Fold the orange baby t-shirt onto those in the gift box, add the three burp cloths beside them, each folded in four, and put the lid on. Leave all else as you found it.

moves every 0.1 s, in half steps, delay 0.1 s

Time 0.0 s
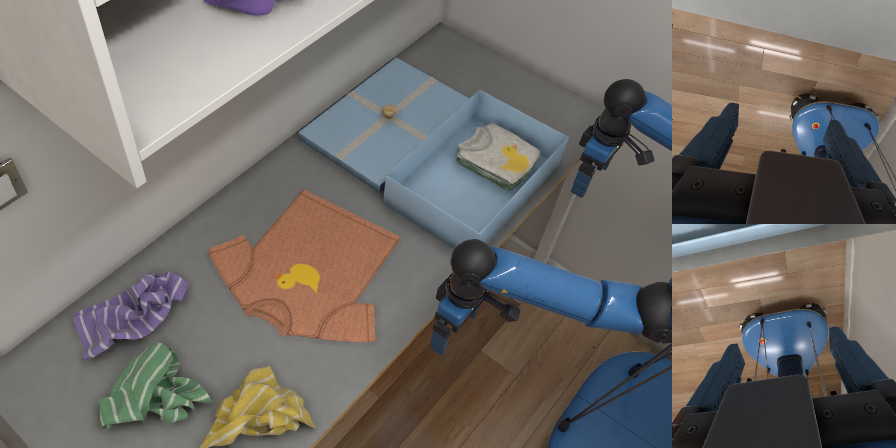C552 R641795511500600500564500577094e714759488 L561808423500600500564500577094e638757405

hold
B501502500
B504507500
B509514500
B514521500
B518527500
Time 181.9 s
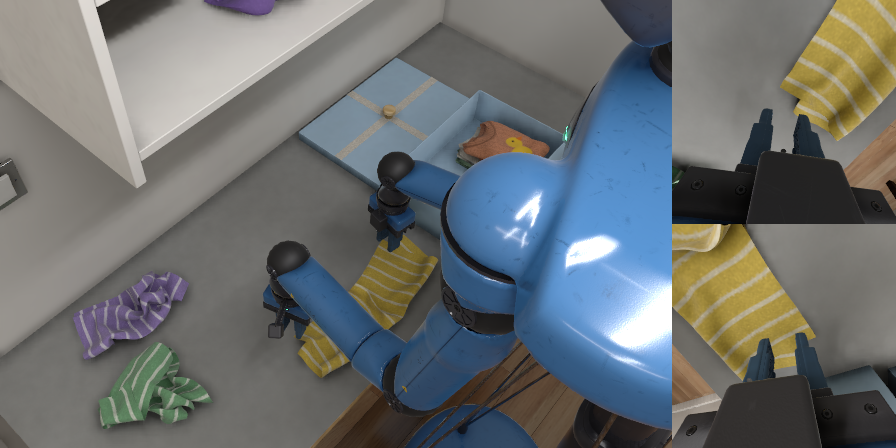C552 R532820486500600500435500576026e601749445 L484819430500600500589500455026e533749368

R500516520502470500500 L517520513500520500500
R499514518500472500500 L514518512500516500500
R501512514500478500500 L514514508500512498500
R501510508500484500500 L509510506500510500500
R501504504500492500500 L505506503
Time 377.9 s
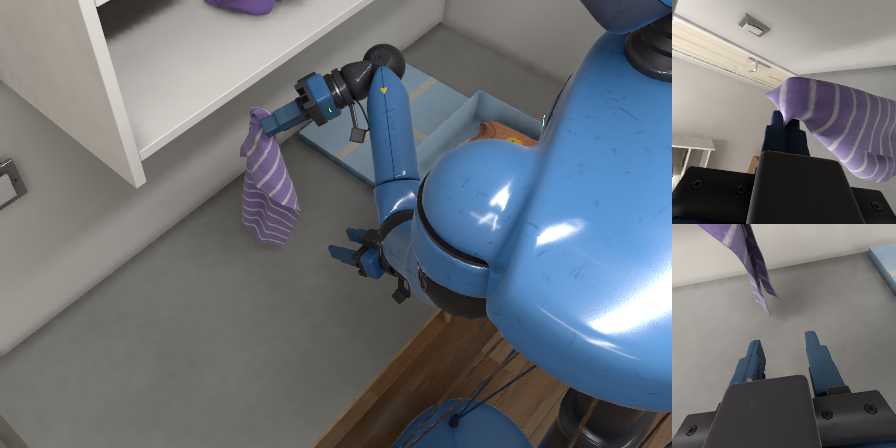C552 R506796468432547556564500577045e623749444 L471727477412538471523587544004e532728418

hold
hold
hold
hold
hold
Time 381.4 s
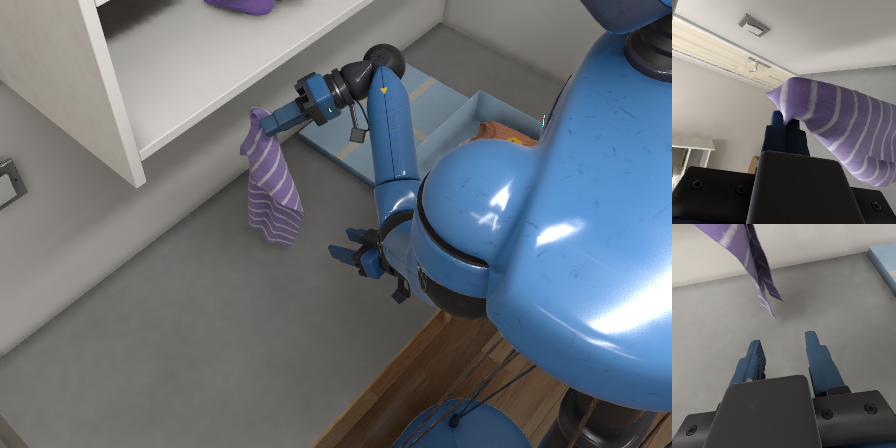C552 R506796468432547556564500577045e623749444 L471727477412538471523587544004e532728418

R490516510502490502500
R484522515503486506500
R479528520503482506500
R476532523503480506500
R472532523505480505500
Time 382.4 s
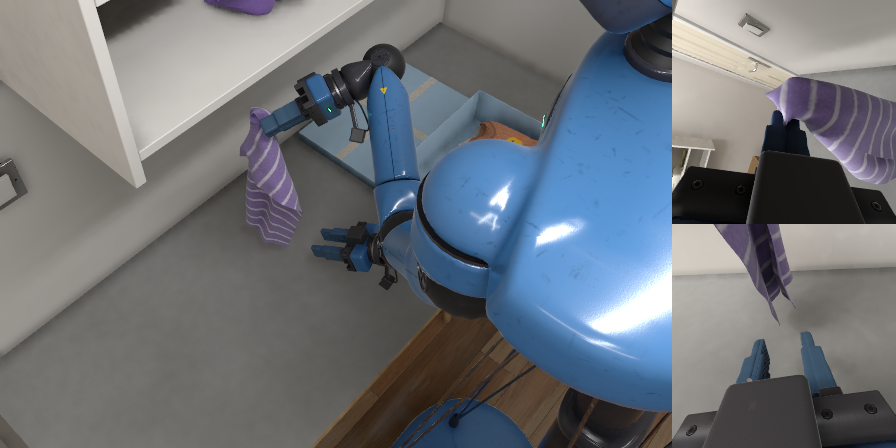C552 R494810478414537536539500592036e613750441 L471727477412538471523587544004e532728418

R486514511500492502500
R489512508500494500500
hold
hold
hold
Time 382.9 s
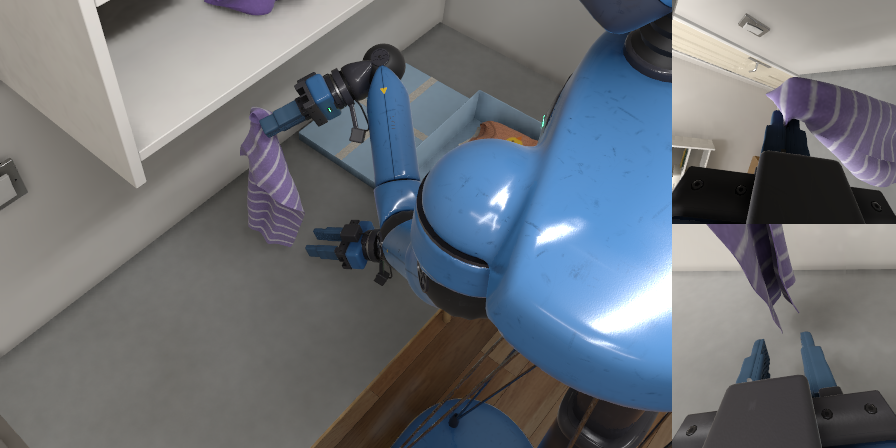C552 R491813480413537532535500594036e609750442 L471727477412538471523587544004e532728418

R500500500500500500500
hold
R500498500
hold
hold
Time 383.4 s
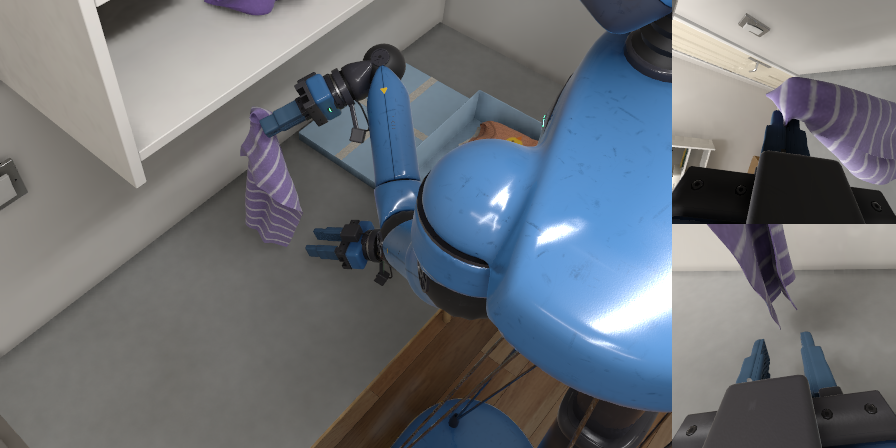C552 R491812480413537532535500594036e609750442 L471727477412538471523587544004e532728418

hold
hold
hold
hold
hold
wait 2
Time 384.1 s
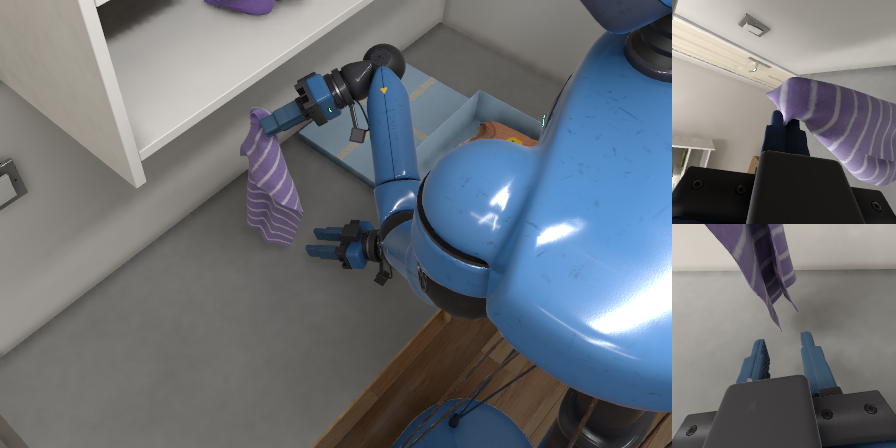C552 R491812480413537532535500594036e609750442 L471727477412538471523587544004e532728418

hold
hold
hold
hold
hold
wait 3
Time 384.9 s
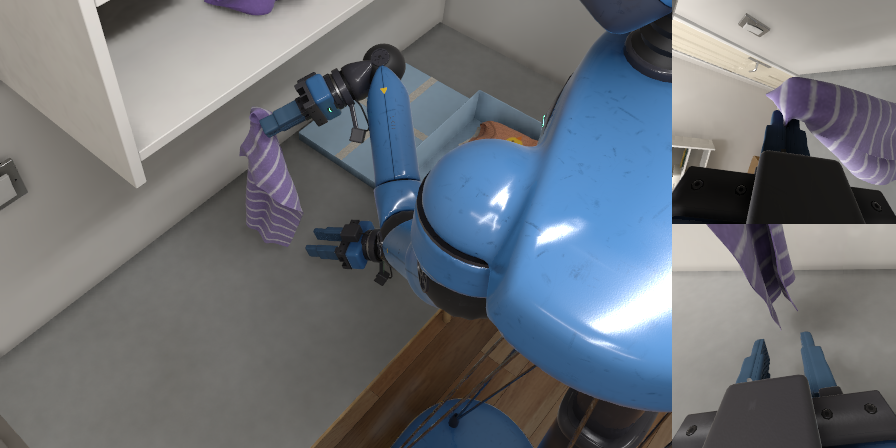C552 R491812480413537532535500594036e609750442 L471727477412538471523587544004e532728418

hold
hold
hold
hold
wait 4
R491500498500504500504
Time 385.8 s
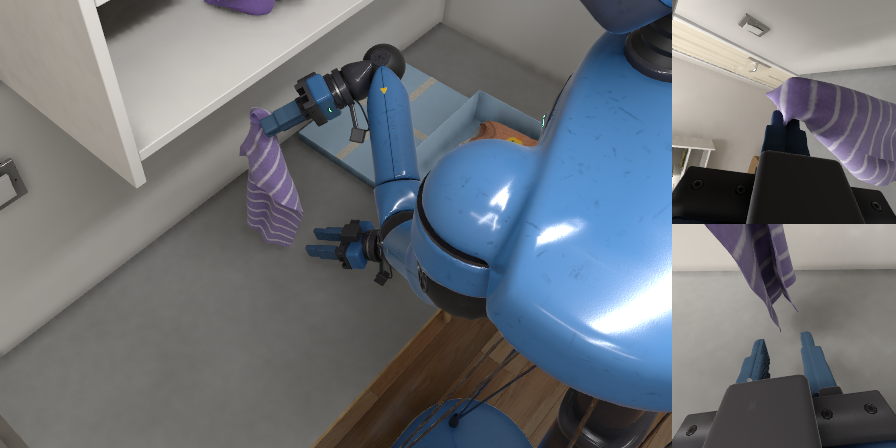C552 R491812480413537532535500594036e609750442 L471727477412538471523587544004e532728418

R483504497500508500500
R475508496500510498500
R471510497500512498500
R465512500500512500500
R464516505500512500500
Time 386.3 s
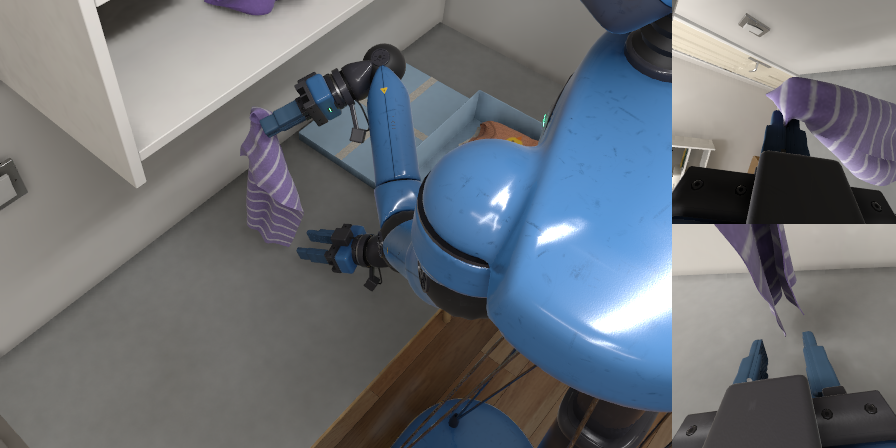C552 R486814479416538538541500591040e603750443 L471727477412538471523587544004e532728418

R465516510500512500500
R468516514500510500500
R472514515500508500500
R475514517500508498500
R481512516500506498500
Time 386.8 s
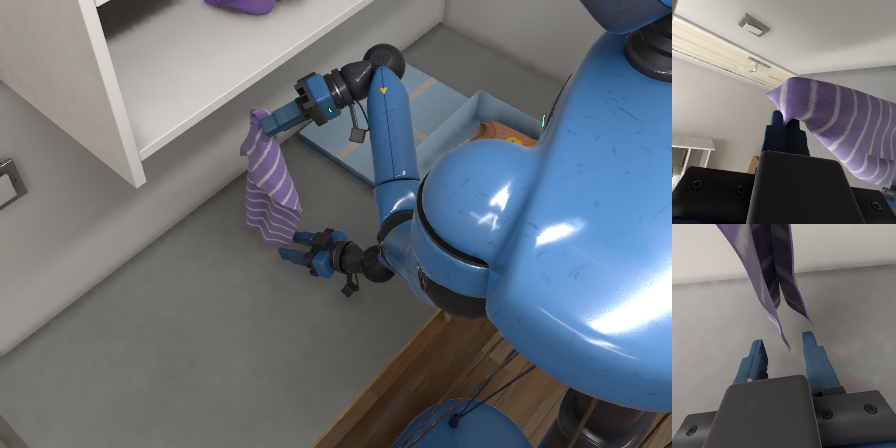C552 R477818482420537547550500586040e587748445 L471727477412538471523587544004e532728418

R486510511500504500500
R493506505
hold
hold
hold
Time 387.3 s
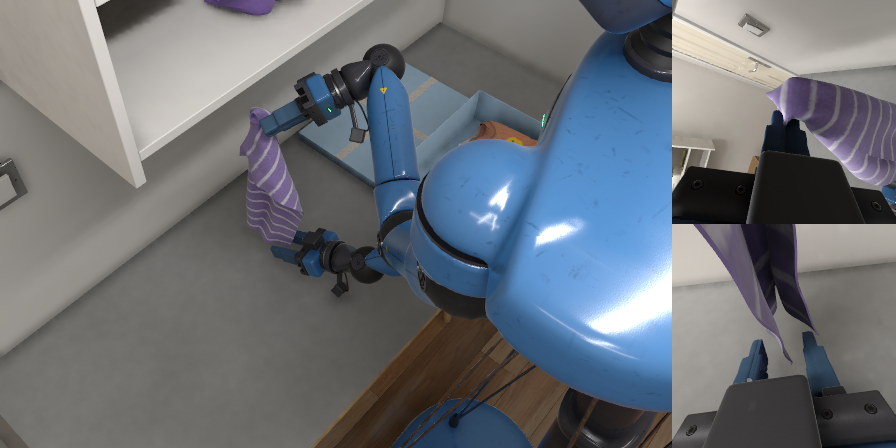C552 R474820484422538549553500585040e580746446 L471727477412538471523587544004e532728418

R500500500500500500460
hold
hold
hold
hold
hold
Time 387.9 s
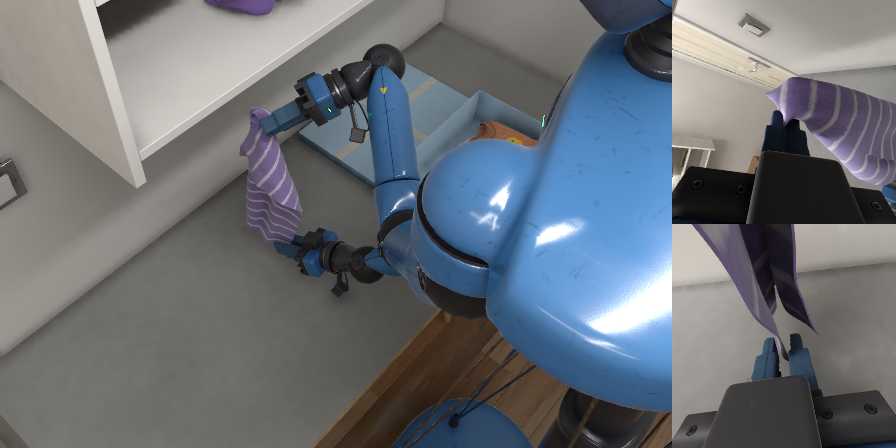C552 R474820484422538549553500585006e579746446 L471727477412538471523587544004e532728418

hold
hold
hold
hold
hold
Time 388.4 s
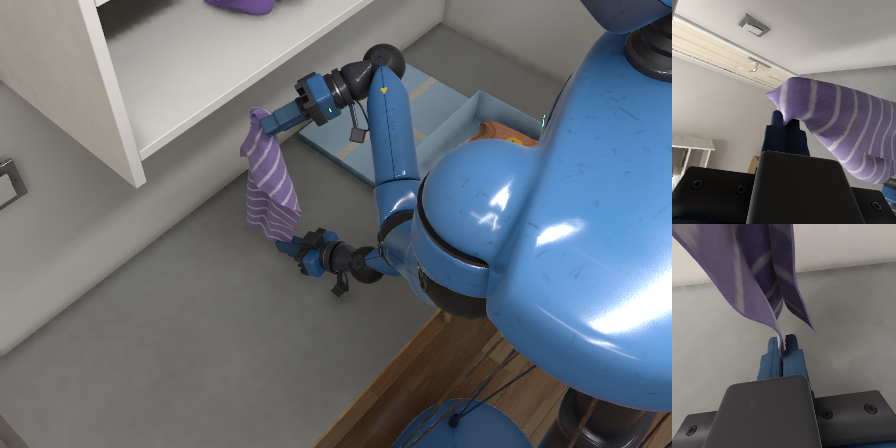C552 R474820484422538549553500585006e579746446 L471727477412538471523587544004e532728418

hold
hold
hold
hold
hold
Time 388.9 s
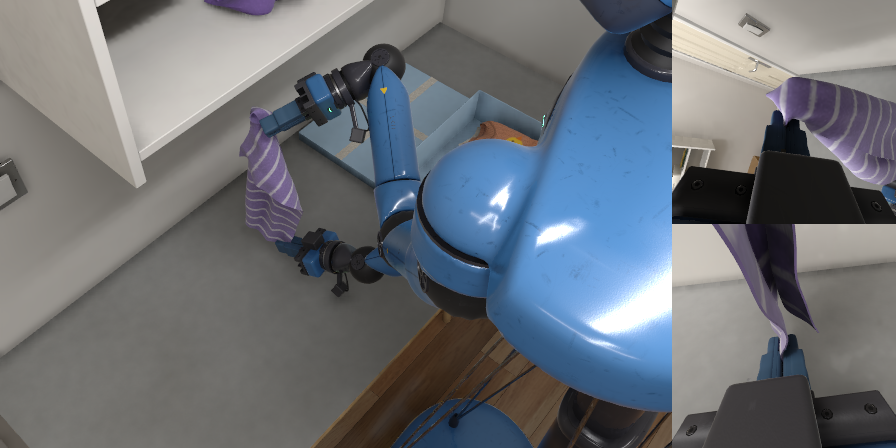C552 R474820484422538549553500585006e579746446 L471727477412538471523587544004e532728418

hold
R505494503505498495500 L497500494502500500500
R509490504510494490500 L494502491506502499500
R511486506514492485500 L491504485508504497500
R514480510517490483500 L489506482508506497500
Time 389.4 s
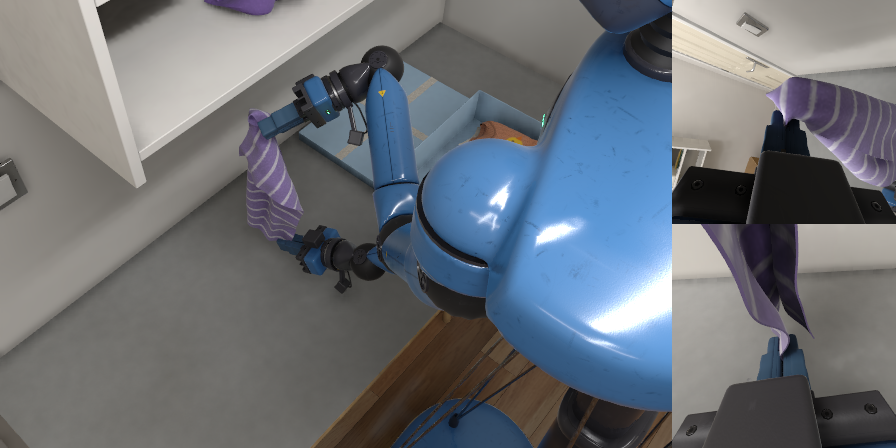C552 R475819485423540549550491586006e584747446 L470727475412540474525585546004e531730416

R514476510521488480500 L486508480509508496500
R516474511524488477500 L484510479511508496500
R516472511524486477500 L484512479511506496500
R516472511524486477500 L486514478511506494500
R516470511524486477500 L486514480511506494500
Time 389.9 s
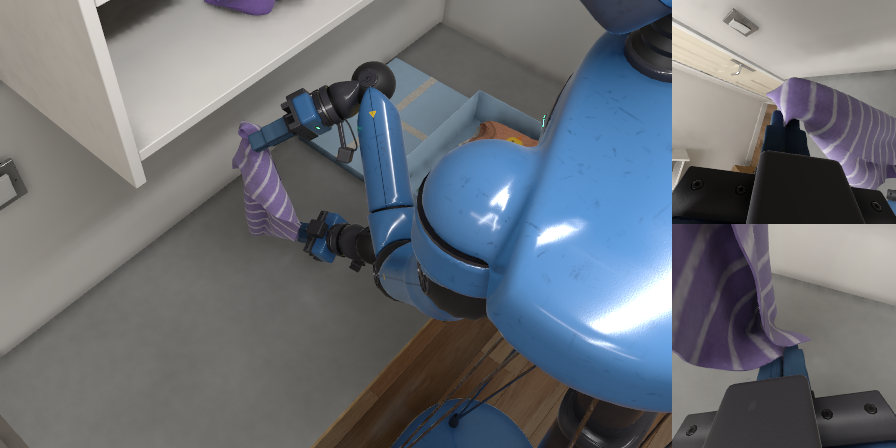C552 R479812488425545549536467587006e592749445 L466730470412545483531580552004e530735409

R514470512524486477500 L486514480511506496500
R514470510524486477500 L488514480511508496500
R514472508522486478500 L488514480511508496500
R514470508523486480500 L488516480511506496500
R514468510523486480500 L488518480511506496500
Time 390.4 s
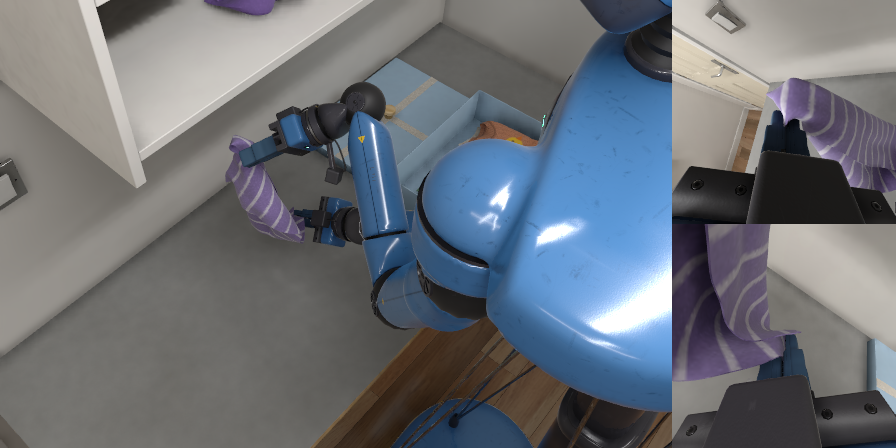C552 R483803491429550549513441579006e599750444 L462735464414551495539571559004e529741398

R514468510521484480500 L488518480511506496500
R512466510521484480500 L490518479509506496500
R514466510523482480500 L490522479509506496500
R514464510525482481500 L488524478511506496500
R514464510525480481500 L490524477511506494500
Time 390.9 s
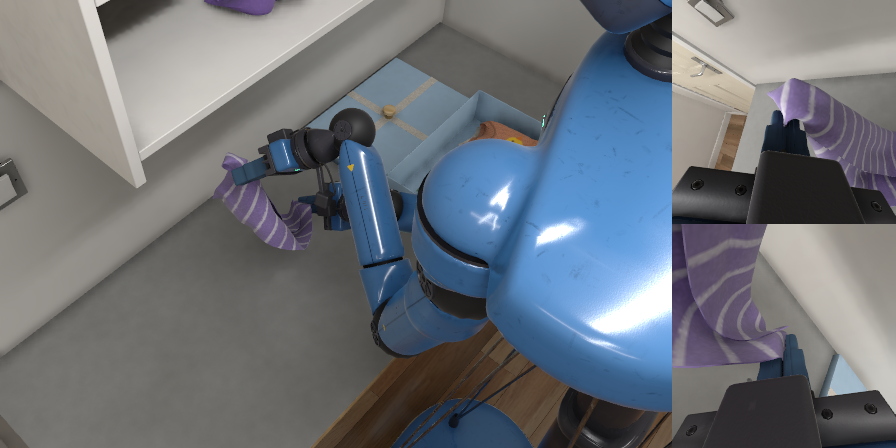C552 R487794494430553549489425565006e604750443 L459741459416554506545563563004e530745387

R514464510525480481500 L490526479509506494500
R512462508525480481500 L490528481509506496500
R510460508525480481500 L492528481509506496500
R510462508523480483500 L495528483511506496500
R507462507523482483500 L495528483511506496500
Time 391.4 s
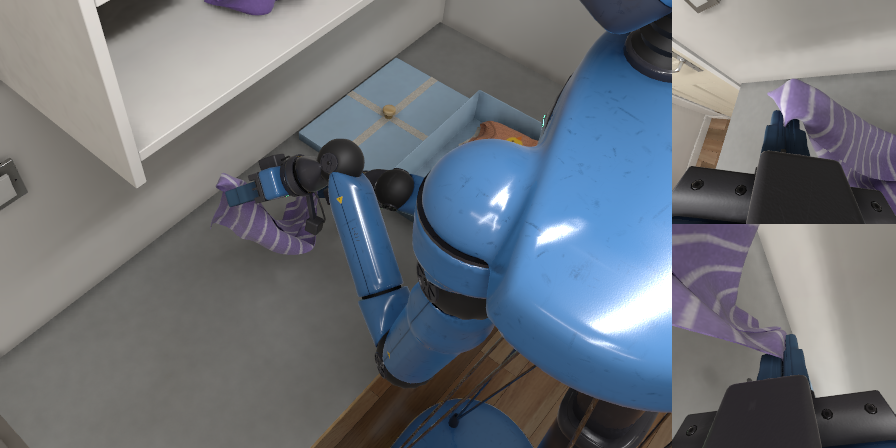C552 R490785496430554548466417544006e607750443 L457748454419557515551556566004e531748379

R507462503525482483500 L495528485509508496500
R504462501525482483500 L497528486509506496500
R502462502524484485500 L500528490509506496500
R500458502524484485500 L501528492511506496500
R500458500526484485500 L501528492511506496500
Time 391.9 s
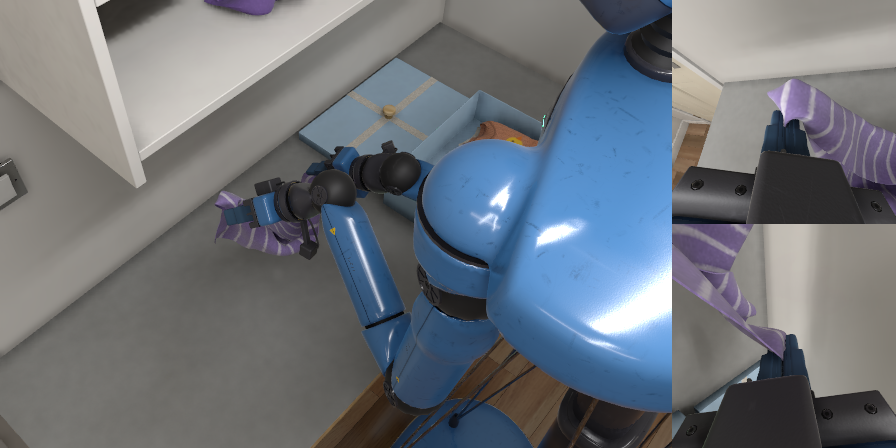C552 R491774497430553548448416518006e608750442 L456756450423558525557547567004e534750369

R498460498526484485500 L500530490509506496500
R498458498528482485500 L500530490509506496500
R500456498528480485500 L502530491509506496500
R499458496526482487500 L502530491509506496500
R498458498526482487500 L502530491509506496500
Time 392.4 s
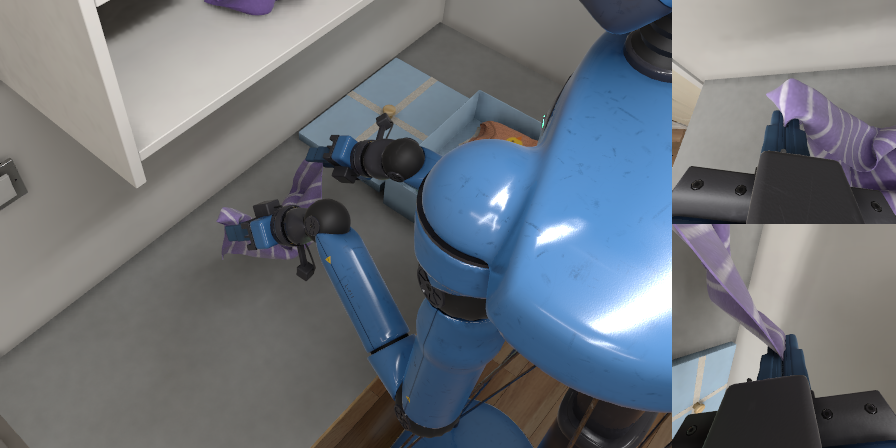C552 R491762496429550550436425484006e607750443 L456765448427558536563537568004e539750360

R498458498528482487500 L505532493509506496500
R498458498528484487500 L505532495511508496500
R495458497528484487500 L505532493511508496500
R495458497528484487500 L507530493511506494500
R497458496528484489500 L507530495511506494500
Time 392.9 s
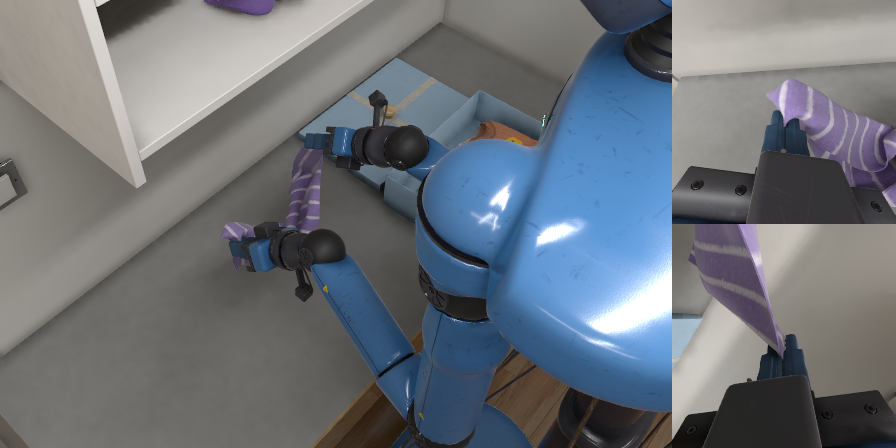C552 R490751495427546551432440458006e605750443 L457773446431557545568529567004e542750354

R497458496528486489500 L508530497511508496500
R495460495528486489500 L512532498511508496500
R493464493524488489500 L512528498511506494500
R495476497515492493500 L508516499508504497500
hold
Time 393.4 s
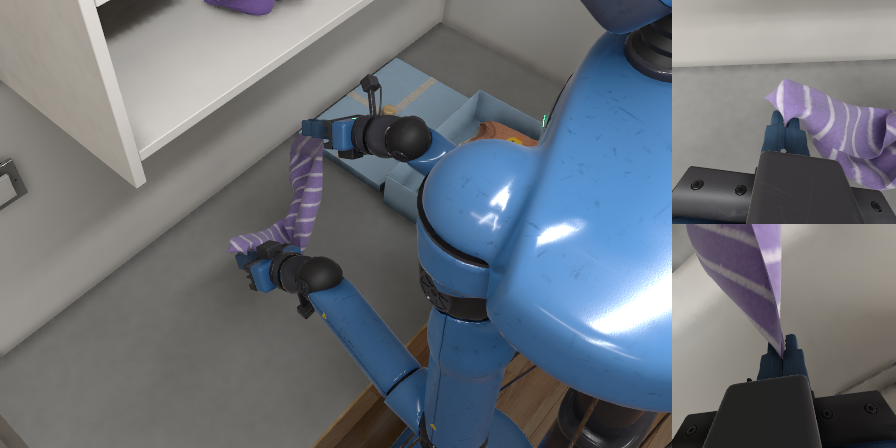C552 R489741494425541552434461436006e603750444 L460781445437555555574518565004e546749350

L500500500
hold
R500500500502500500500 L500500500500500500540
R495486497511496496500 L506510501506504497540
R490470492523490490500 L514524501511508494540
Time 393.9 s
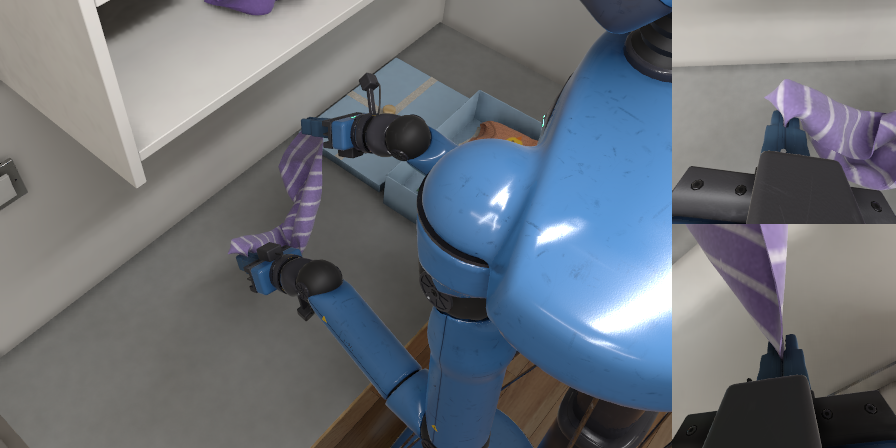C552 R488739494425540553434465433006e602750444 L461782445439554557575516564004e547749349

R488462488528486487500 L516532501513508494540
R487462486528486487500 L518532501515508495540
R488464488526488487500 L519528503515508495500
R488468490524490487500 L519526503513508494500
R488474490521490490500 L517522503509508496500
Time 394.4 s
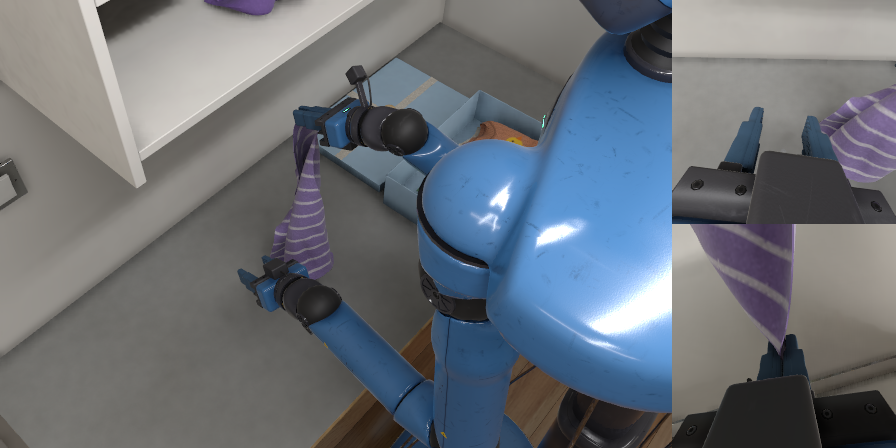C552 R485730491424536554440491420006e597750445 L465790446446549569580504560045e550749347

R490480492517492493500 L513516502508506497500
R495488497509496496500 L506508501
L502504500502502500500
hold
hold
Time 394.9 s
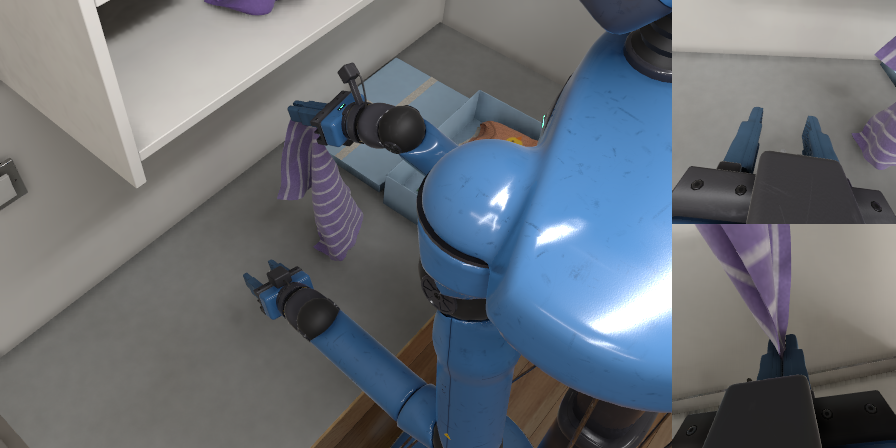C552 R484727490423534553443500418006e595749445 L467793446449547572582500557045e550749347

hold
hold
hold
hold
hold
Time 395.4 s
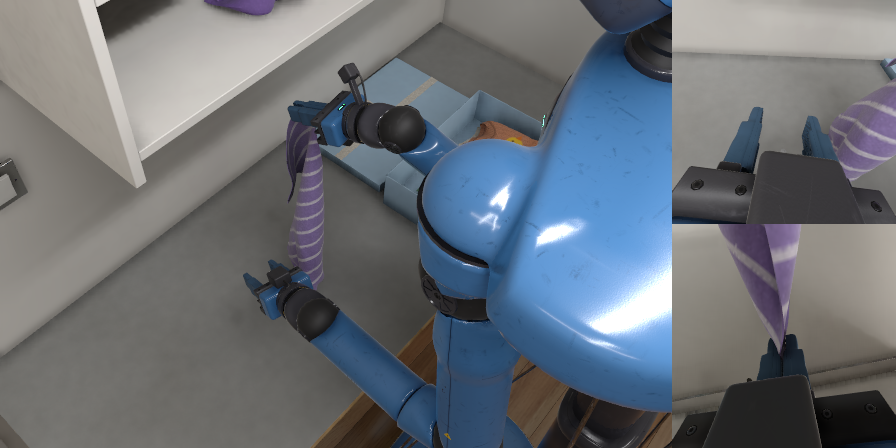C552 R484727490423534553443500418006e595749445 L467793446449547572582500557045e550749347

hold
hold
hold
hold
hold
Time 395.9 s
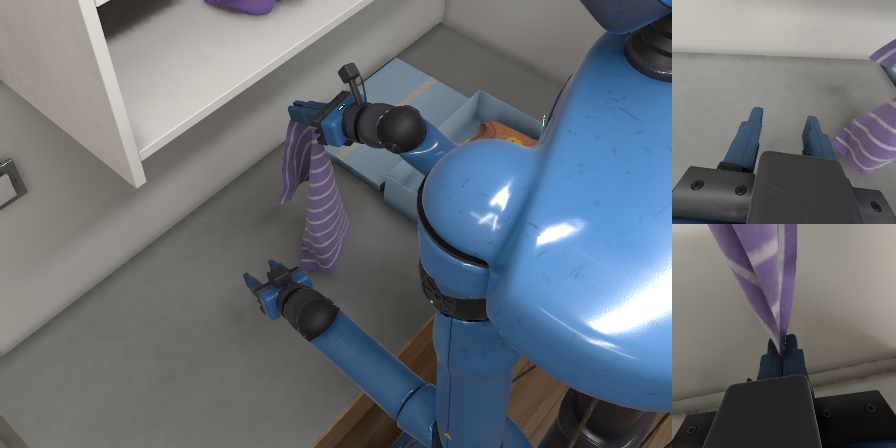C552 R484727490423534553443499418006e595749445 L467793446449547572582500557045e550749347

hold
hold
hold
hold
hold
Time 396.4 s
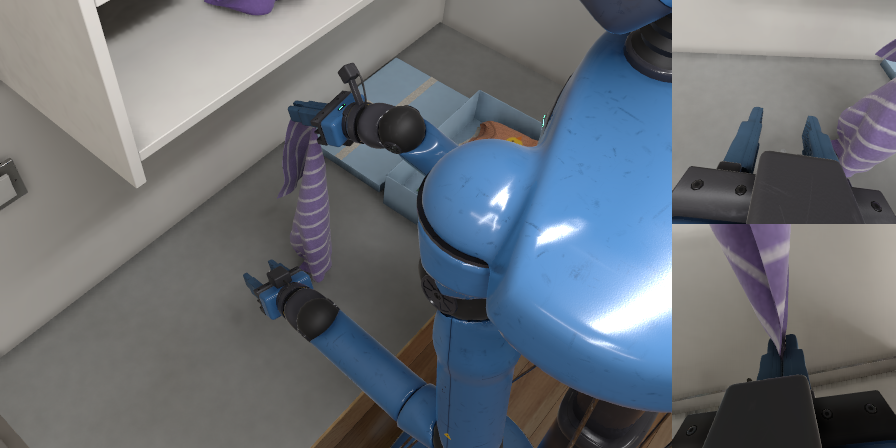C552 R484727490423534553443499418006e595749445 L467793446449547572582500557045e550749347

hold
hold
hold
hold
hold
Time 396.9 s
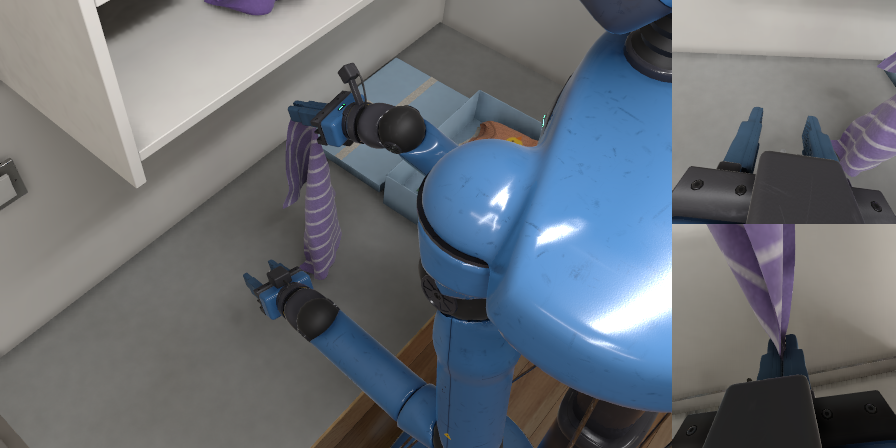C552 R484727490423534553443499418006e595749445 L467793446449547572582500557045e550749347

hold
hold
hold
hold
hold
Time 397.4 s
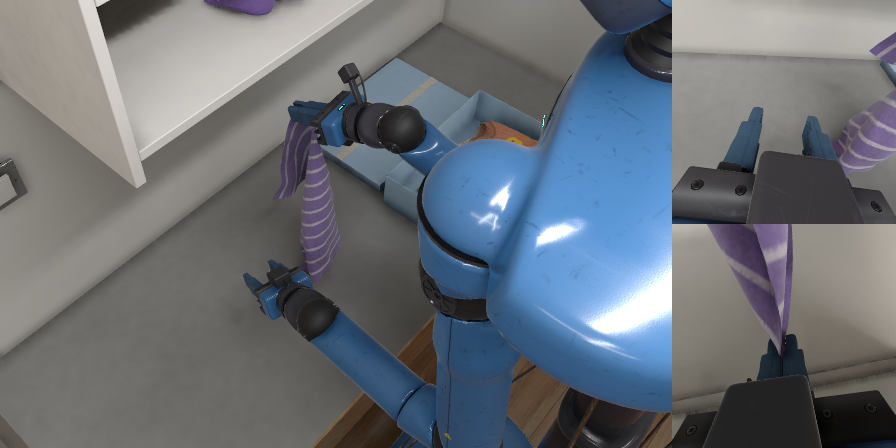C552 R484727490423534553443499418006e595749445 L467793446449547572582500557045e550749347

hold
hold
hold
hold
hold
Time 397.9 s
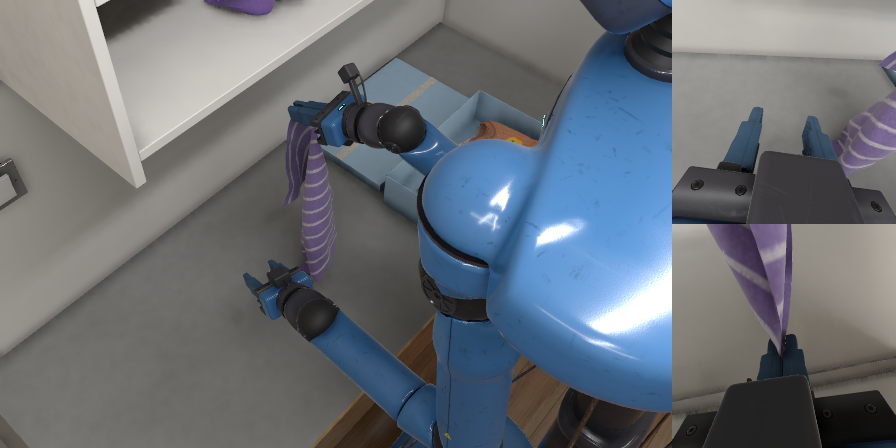C552 R484727490423534553443499418006e595749445 L467793446449547572582500557045e550749347

hold
hold
hold
hold
hold
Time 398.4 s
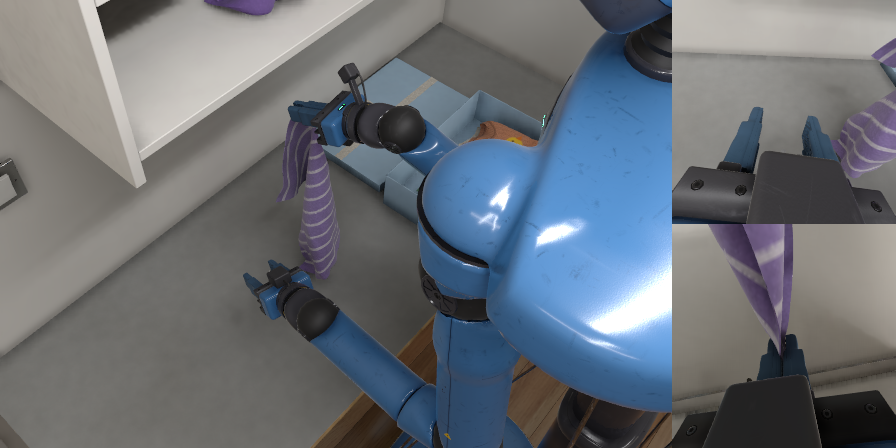C552 R484727490423534553443499418006e595749445 L467793446449547572582500557045e550749347

hold
hold
hold
hold
hold
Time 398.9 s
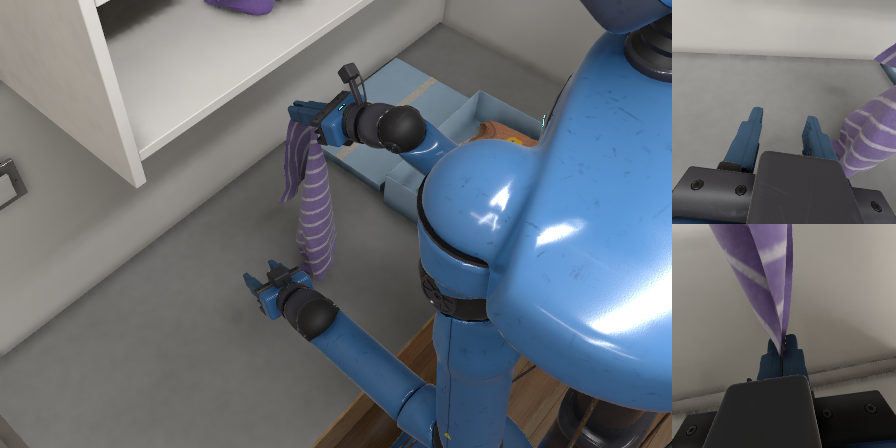C552 R484727490423534553443499418006e595749445 L467793446449547572582500557045e550749347

hold
hold
hold
hold
hold
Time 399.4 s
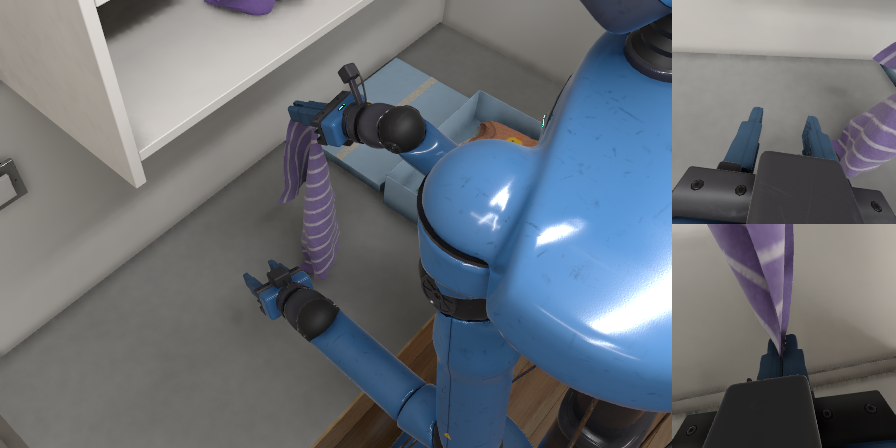C552 R484727490423534553443499418006e595749445 L467793446449547572582500557045e550749347

hold
hold
hold
hold
hold
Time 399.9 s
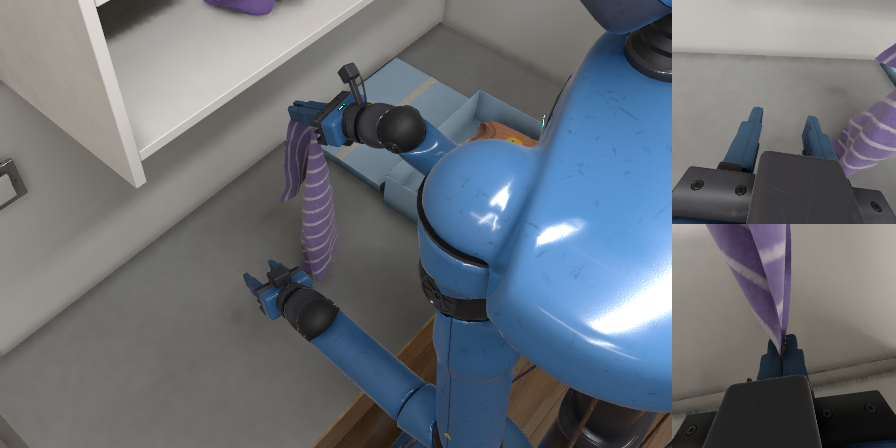C552 R484727490423534553443499418006e595749445 L467793446449547572582500557045e550749347

hold
hold
hold
hold
hold
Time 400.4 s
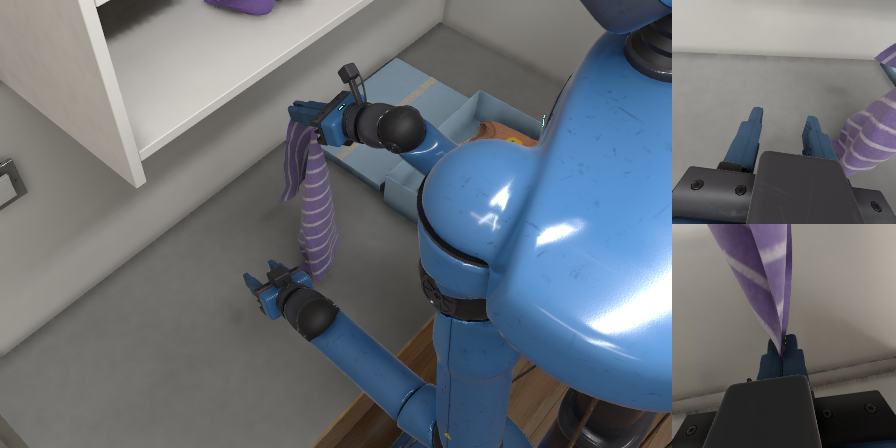C552 R484727490423534553443499418006e595749445 L467793446449547572582500557045e550749347

hold
hold
hold
hold
hold
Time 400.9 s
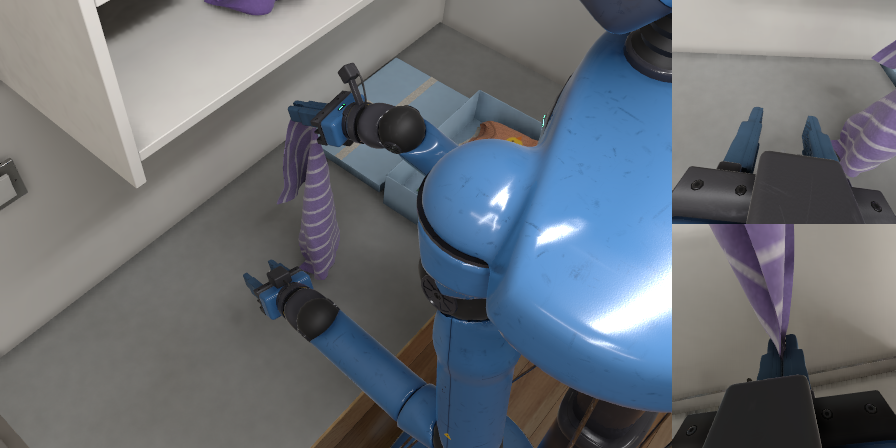C552 R484727490423534553443499418006e595749445 L467793446449547572582500557045e550749347

hold
hold
hold
hold
hold
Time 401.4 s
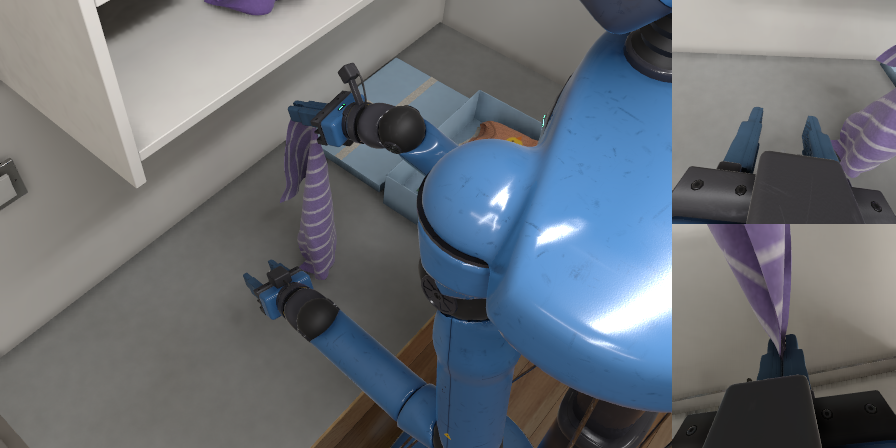C552 R484727490423534553443499418006e595749445 L467793446449547572582500557045e550749347

hold
hold
hold
hold
hold
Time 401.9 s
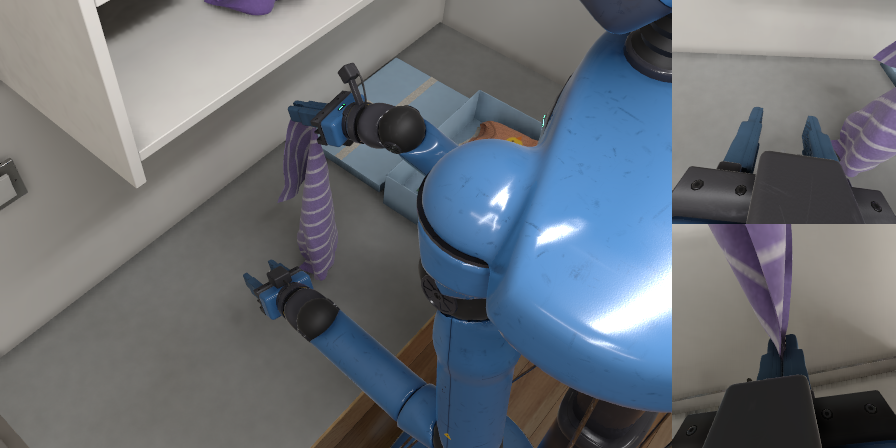C552 R484727490423534553443499418006e595749445 L467793446449547572582500557045e550749347

hold
hold
hold
hold
hold
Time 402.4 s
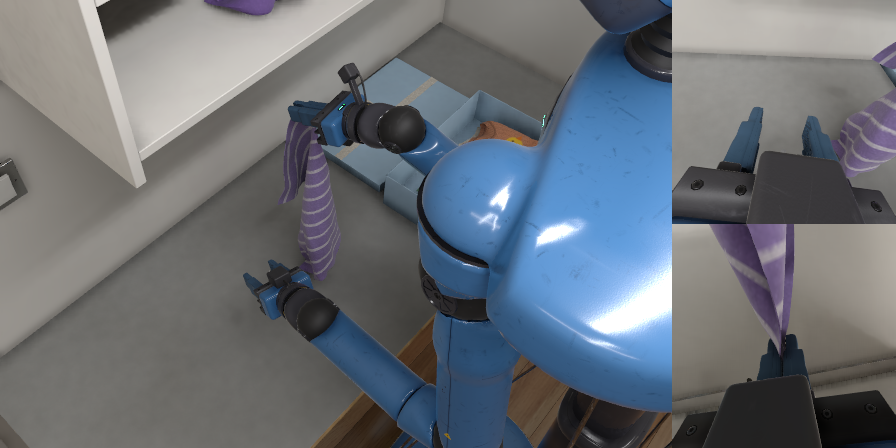C552 R484727490423534553443499418006e595749445 L467793446449547572582500557045e550749347

hold
hold
hold
hold
hold
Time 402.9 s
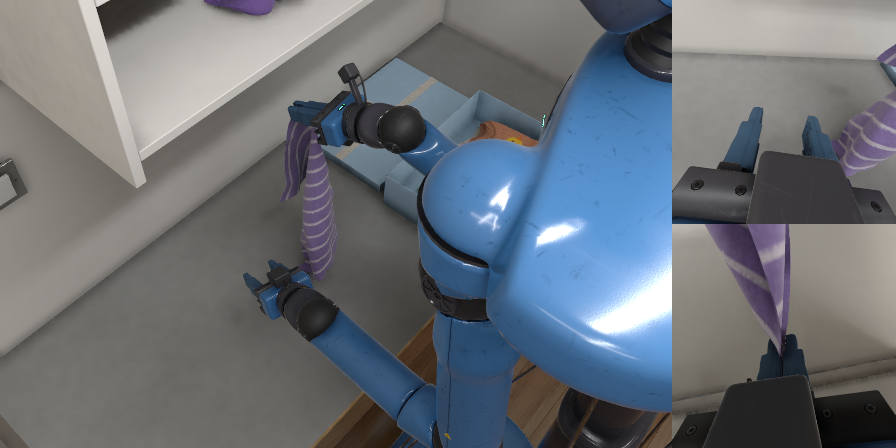C552 R484727490423534553443499418006e595749445 L467793446449547572582500557045e550749347

hold
R500500498500506500500 L508500499500496500500
R500500498500512500500 L514504497500494500500
R497498496500516500500 L518506497500494500500
R497498496500520500500 L524508498500492500500
R495498497500524500500 L528510499502490500500
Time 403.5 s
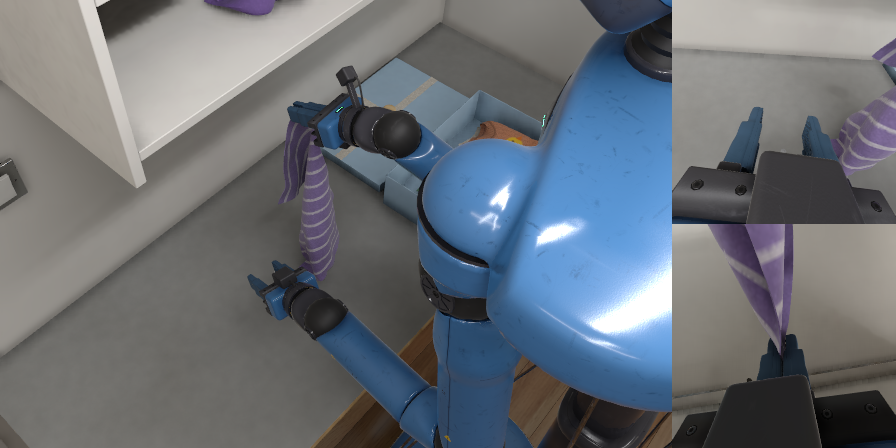C552 R483727489428534561435499424006e592749444 L470794446446547570579500561045e551748344

R495500497498526502500 L530510499502488500500
R495500497498526502500 L531510500500488500500
R497500496500526502500 L531510500500488502500
R497498496500526502500 L529510503502488502500
R495498497498526502500 L529510503502490500500
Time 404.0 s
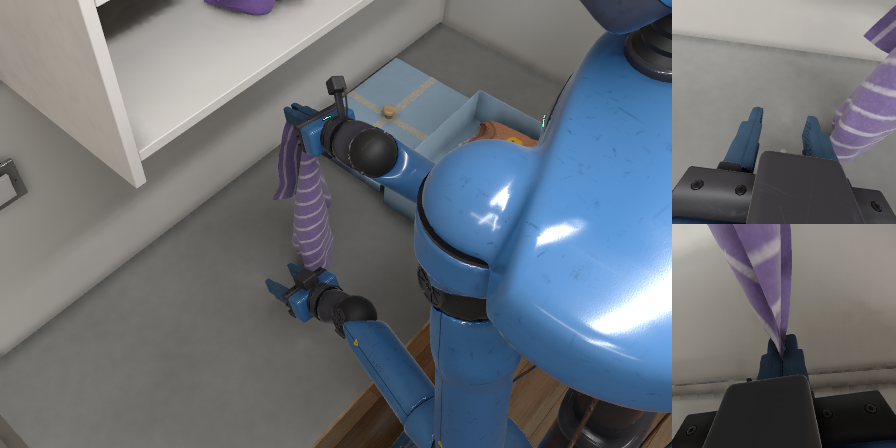C552 R482727489443534575420498440006e585748443 L478797446439546564573501568045e549748340

R495500497498526502500 L527510505500490500500
R497500496500526502500 L525512505500488500500
R497500496500526500500 L526510507500488500500
R497498496498526502500 L526510509500488500500
R497498496498526502500 L527510511502488500500
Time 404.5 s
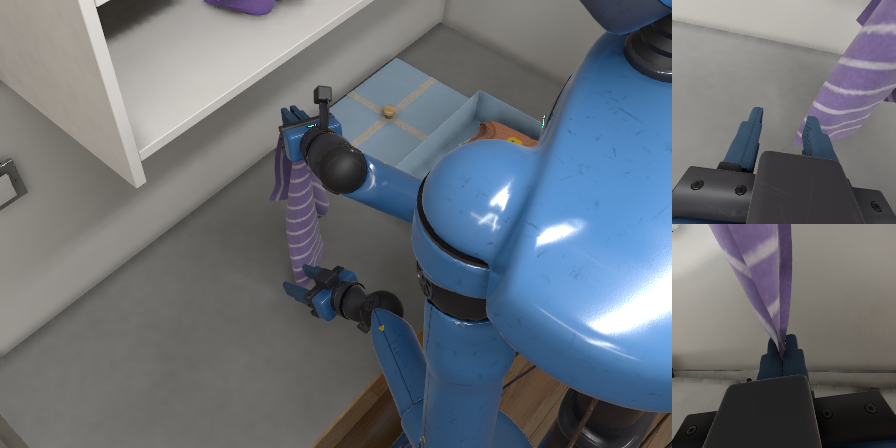C552 R481727488462533586408496461006e575744441 L485800447432546558565501576045e544748340

R495500497500526502500 L524512510502488500500
R495500497500526502500 L524512510500490500500
R495498497498526502500 L527510511500490500500
R495498497498526500500 L527510513500488500500
R497500496498526500500 L525510516500488500500
